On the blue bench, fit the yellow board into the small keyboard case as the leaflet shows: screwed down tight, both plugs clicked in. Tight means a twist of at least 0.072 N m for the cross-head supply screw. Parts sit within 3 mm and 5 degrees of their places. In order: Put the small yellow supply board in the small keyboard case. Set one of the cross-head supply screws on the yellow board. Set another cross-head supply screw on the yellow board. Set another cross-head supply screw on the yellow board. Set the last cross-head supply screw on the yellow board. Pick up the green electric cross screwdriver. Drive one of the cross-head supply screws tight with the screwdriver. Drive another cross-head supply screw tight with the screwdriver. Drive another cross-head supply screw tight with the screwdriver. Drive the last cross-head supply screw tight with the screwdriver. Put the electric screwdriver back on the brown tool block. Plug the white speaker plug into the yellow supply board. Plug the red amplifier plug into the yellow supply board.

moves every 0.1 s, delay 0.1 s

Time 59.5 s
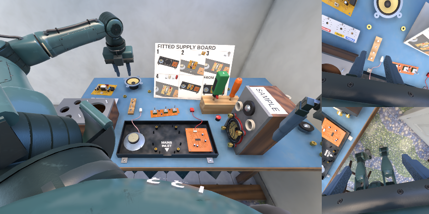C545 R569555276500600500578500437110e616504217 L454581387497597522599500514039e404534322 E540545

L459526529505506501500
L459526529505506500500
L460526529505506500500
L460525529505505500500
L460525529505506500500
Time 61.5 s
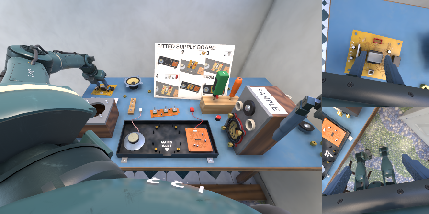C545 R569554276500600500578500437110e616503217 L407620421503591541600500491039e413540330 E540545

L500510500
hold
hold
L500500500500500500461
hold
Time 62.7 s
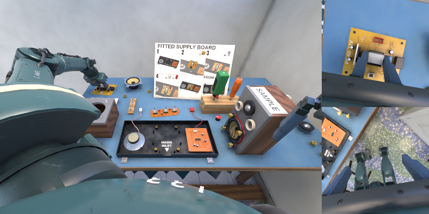C545 R569554276500600500578500437110e616503216 L408622421503591541600500491032e414541330 E540545

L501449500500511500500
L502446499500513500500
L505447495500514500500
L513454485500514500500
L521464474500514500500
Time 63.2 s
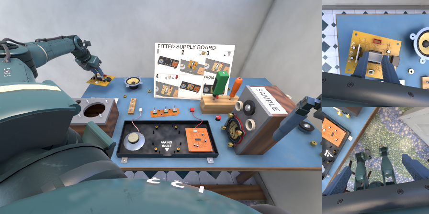C545 R569554276500600500578500437110e616503217 L409596420511591539596500473020e406536324 E540545

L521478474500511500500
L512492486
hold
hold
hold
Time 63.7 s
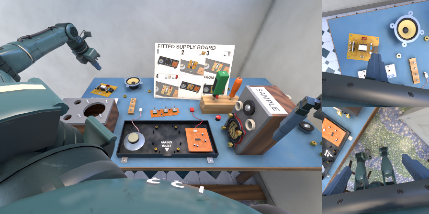C545 R569554276500600500578500437110e616503217 L416586411516591538591501459000e399538316 E540545

hold
L495514504500499500522
L490528509500497500539
L485540512500496500500
L484544513500495500500
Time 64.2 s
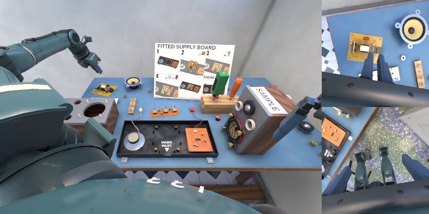C545 R569554276500600500578500437110e616503217 L413594414515591538592500462014e400537318 E540545

L485539511500495500500
L488529509500496500500
L493515505
L498505502
hold
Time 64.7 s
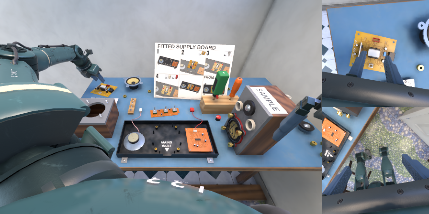C545 R569554276500600500578500437110e616503217 L407609418513591538595500468039e408537325 E540545

L500500500
L500502500
L500512502
L501523505
L501527505
L501524503
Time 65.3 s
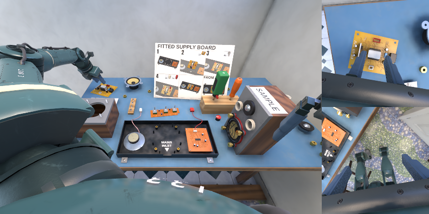C545 R569554276500600500578500437110e616503217 L407614419513591538595500467039e411539328 E540545

L500520501500499500500
L500517500
L500510501
L500504500
hold
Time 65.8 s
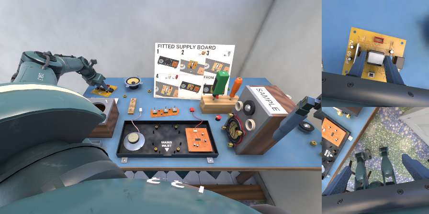C545 R569554276500600500578500437110e616503217 L407624420513591538595500468039e416544332 E540545

L500500500500500500461
hold
L500500500
hold
hold
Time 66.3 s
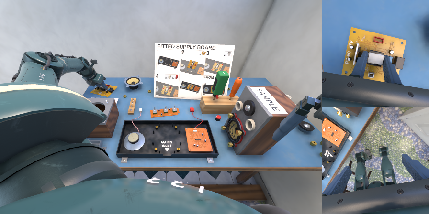C545 R569554276500600500578500437110e616503217 L408624420513591539595500468032e416544332 E540545

hold
L500487500
L500472500500501500500
L500457500500505500500
L501449500500509500500
L502446499500511500500
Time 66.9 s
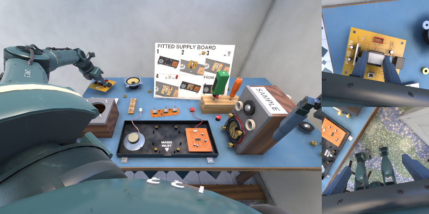C545 R569554276500600500578500437110e616503217 L408611420514592538593500464032e412540329 E540545

L505447495500512499500
L513454485500512499500
L522463474500512500500
L529475464500512500500
L533486459500512500500
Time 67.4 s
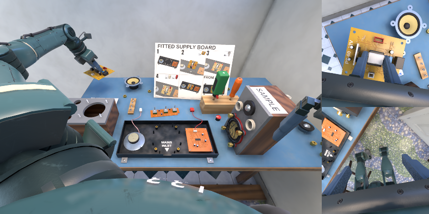C545 R569554276500600500578500437110e616503217 L414587412522592534583500445032e402536320 E540545

L534495456500512499500e479514470
L535499456500512499500e483513474
L536501455499512499500e486512475
L536501455499512500500
L536501455499512499500
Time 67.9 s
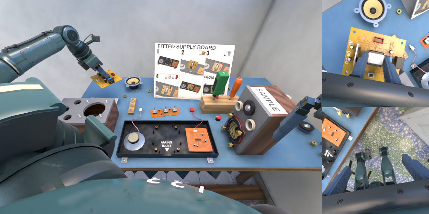C545 R569554276500600500578500437110e616503217 L432585390529591529570501428032e392542305 E540545

L536501455499512499500
L536501455499512499500e494506485
L537502455499513500500e496505489
L537504455499513499500e498504492
L538505456499512499500e498502494
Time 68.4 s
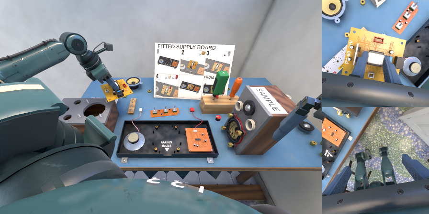C545 R569554276500600500578500437110e616504217 L451585367534591522552502415032e388545296 E540545

L540507459499512499500
L541509462499512500500
L543512465499512500500
L543515467499512499500
L544517469499512499500e513494527
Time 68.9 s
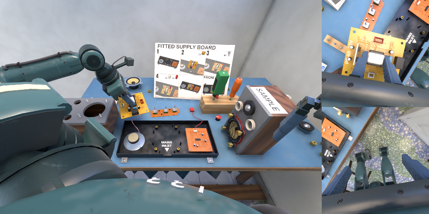C545 R569554276500600500578500437110e616503217 L473590347538592514533501406032e388543298 E540545

L544518472499512500500
L544518474500512500500
L543519474500512500500
L543520474500512499500
L540522476499511499500
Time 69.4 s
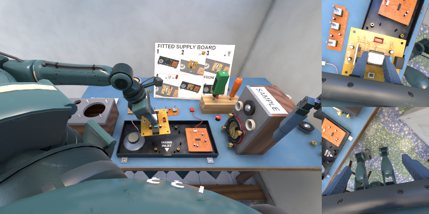C545 R569554276500600500578500437110e616503217 L496600333540592505511501401032e399538316 E540545

L527522484499508500500
L513520492500504500500
L504512498
L500504500
hold
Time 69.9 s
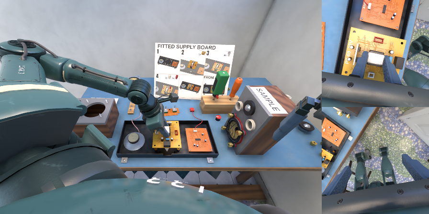C545 R569554276500600500578500437110e616503217 L506609327540591501502500400032e412536329 E540545

hold
L501510504
L501520507499500500500
L501521506
L500515504e506500505
L500512501e506499504
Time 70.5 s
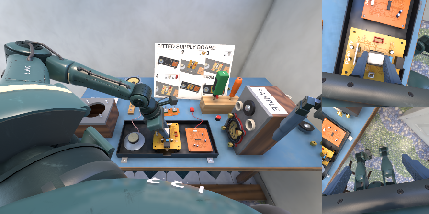C545 R569554276500600500578500437110e616503217 L506615329540591500502499400032e414537331 E540545

L500511500
hold
L500502500
L500502500
hold
L500502500500500500510
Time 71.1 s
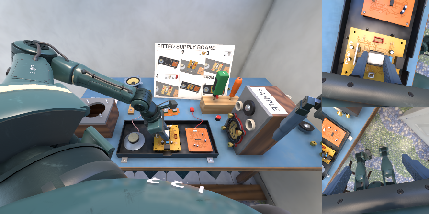C545 R569554276500600500578500437110e616503217 L507619330541591501502500400032e416537332 E540545

L500502500500500500507
hold
hold
hold
hold
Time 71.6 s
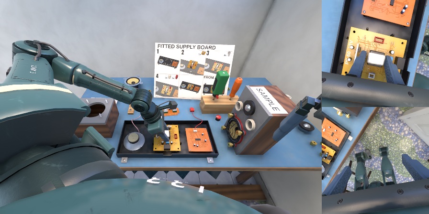C545 R569554276500600500578500437110e616503217 L507620330541591501502500400039e416538332 E540545

L499486501
L496474504500501501500
L484473515500503505500
L470481527500505509500
L461489535500507510500
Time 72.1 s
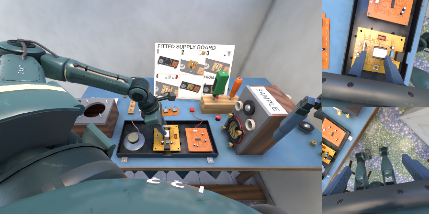C545 R569554276500600500578500437110e616503217 L502611334536593500499500400039e412536329 E540545

L458495537501507510487
L457500538501507511500
L458502539501507511478
L458505539502507511500
L458507539502506511500
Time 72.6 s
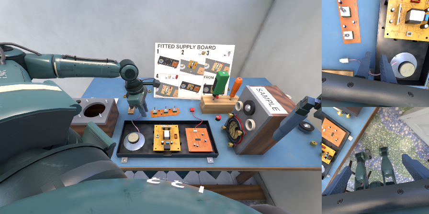C545 R569554276500600500578500437110e616503217 L479609353518598497486499401017e405537323 E540545

L458509538503506511500
L461510536503507510500
L470514527502505508500
L481516517502503505500
L491511508
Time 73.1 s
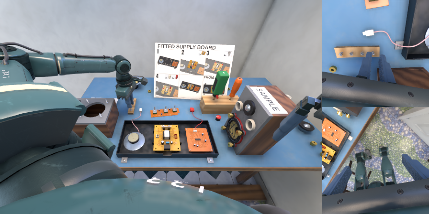C545 R569554276500600500578500437110e616503217 L460615370501600499476499403017e406537324 E540545

L498504503501501501500
hold
hold
L501507499
L501514498
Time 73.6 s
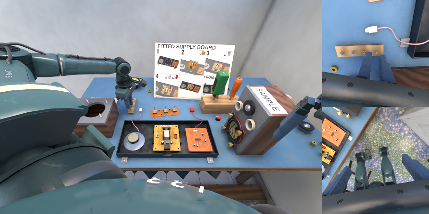C545 R569554276500600500578500437110e616503217 L459617372500600500475500403017e406537324 E540545

L501516498
L501513499
L500508499
L500503500
hold
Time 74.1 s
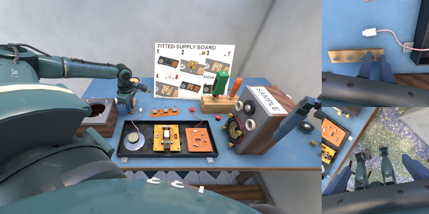C545 R569554276500600500578500437110e616503217 L459623371500600500475500403017e408538326 E540545

L500499500500500500483
hold
hold
hold
hold
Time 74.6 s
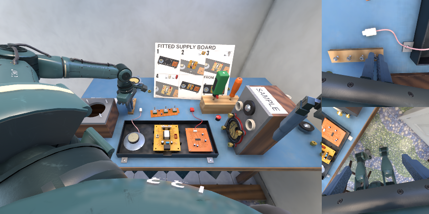C545 R569554276500600500578500437110e616503217 L459623371500600500475500403008e408538326 E540545

hold
L502488500
L506475498
L518470491
L530472485
L539476482
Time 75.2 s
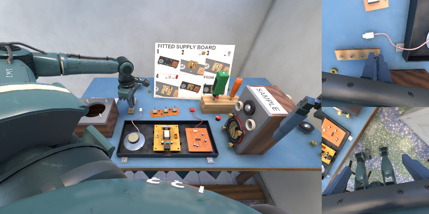C545 R569554276500600500578500437110e616503217 L465613369500600500475500403008e407537325 E540545

L542479480
L543484479
L544489478e527493518
L545495478e531492519
L546500478e533494519
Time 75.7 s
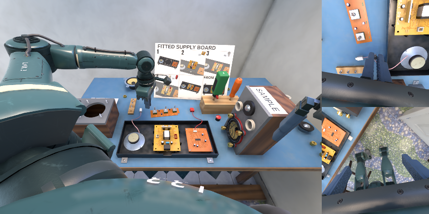C545 R569555276500600500578500437110e616504217 L487605358500600500475500403008e417535332 E540545

L545506478e536498518
L544511479e541499517
L543516479
L540518481
L529519486
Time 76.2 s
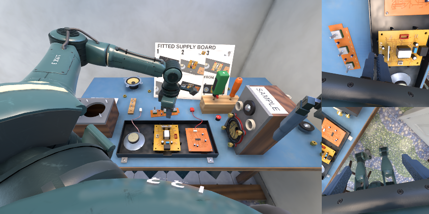C545 R569554276500600500578500437110e616503217 L511610347499600500475500403008e437533342 E540545

L517517492
L507511496
hold
hold
hold
hold
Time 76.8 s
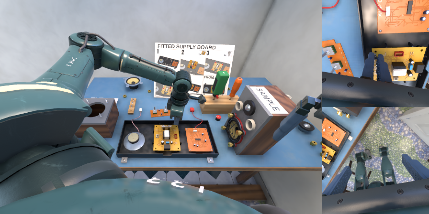C545 R569554276500600500578500437110e616503217 L517615344500600500475500403008e447536344 E540545

L500505500
L501510499
L501511499
L500509500
L500505500
L500502500
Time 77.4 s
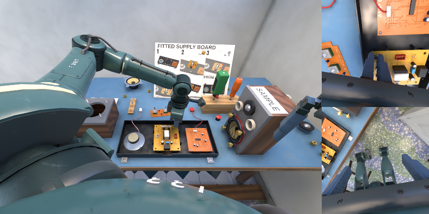C545 R569554276500600500578500437110e616503217 L518619344500600500475500403008e448538344 E540545

hold
hold
L500502500
L500504500500500500510
L500504500500500500508
hold
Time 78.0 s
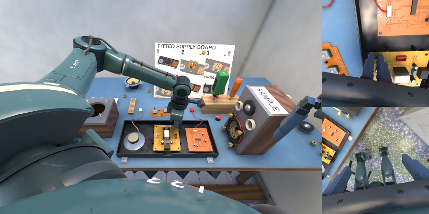C545 R569554276500600500578500437110e616503217 L518621344500600500475500403010e448538345 E540545

hold
hold
hold
L496489503500503499500
L490479507499507499500
L480478513499512498500
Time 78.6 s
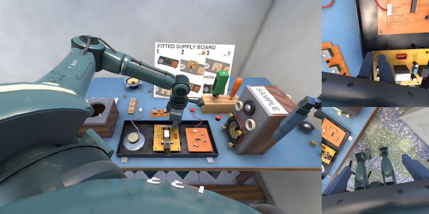C545 R569554276500600500578500437110e615503217 L516618344501600500472500404016e447538344 E540545

L471485518499516497500e465492492
L466490521499518497500
L465492521498518497500
L465494521498518497500
L465494522498519498500
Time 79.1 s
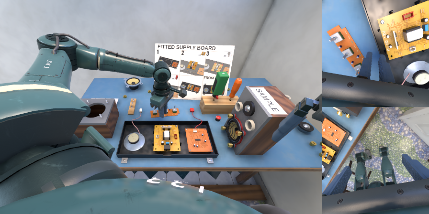C545 R569555276500600500578500437110e616504217 L500612354505600496446500416016e430536339 E540545

L464496522498519498500
L464498522498519498500
L464500522497518498500
L464501522497518498500
L465503522497519498500
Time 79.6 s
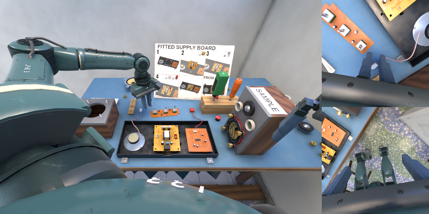C545 R569555276500600500578500437110e616504217 L481611365507599490421500439016e417536333 E540545

L464505521498519498500
L464507521497519499500
L466508520497518499500
L476511515498514499500
L485514509499509500500
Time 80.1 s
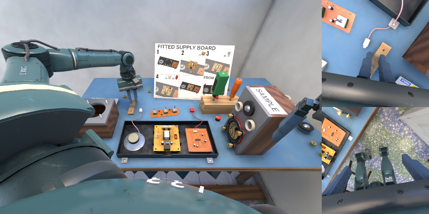C545 R569555276500600500578500437110e616504217 L463614376506598482405500467016e414538330 E540545

L493510504
hold
hold
L500500500
L500502501
L499508501
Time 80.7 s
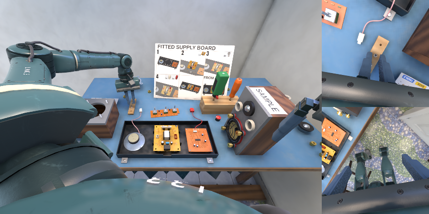C545 R569555276500600500578500437110e616504217 L460617378505598482404500473016e415539331 E540545

L498514501
L498516500e504500504
L499513500
L500506501
hold
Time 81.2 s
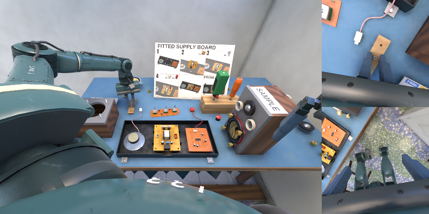C545 R569554276500600500578500437110e616503217 L459622378505598482404500473016e417538332 E540545

hold
L500500500500500500484
hold
hold
hold
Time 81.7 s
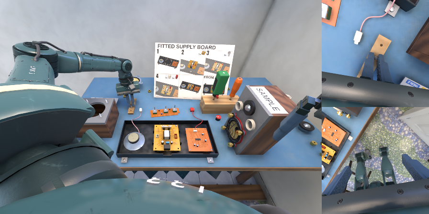C545 R569554276500600500578500437110e616503217 L459623378505598482404500473008e417538333 E540545

hold
hold
L502486497
L505473493
L512468479
L519471465
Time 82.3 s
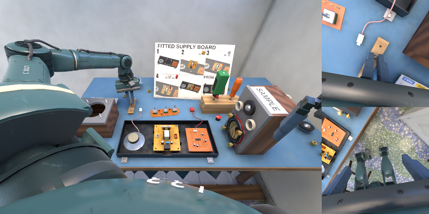C545 R569554276500600500578500437110e616503217 L461616376505598482404500472008e415537331 E540545

L523476457
L525481455
L526486453
L527489452
L527494451
